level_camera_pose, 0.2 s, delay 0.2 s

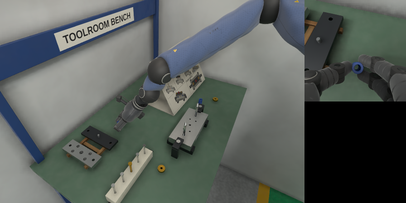R -158 606 587, -54 82 20, 35 0 94, 8, tips 0 -16 176, 15 15 178, -15 15 178. Base. Camera 655, -1 63 78, 100 1 0
R460652397446582520535500594008t500500500i500500500m500500500 B500500500

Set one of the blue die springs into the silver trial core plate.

R478637393447584512523500597000t500505498i500496498m500497499
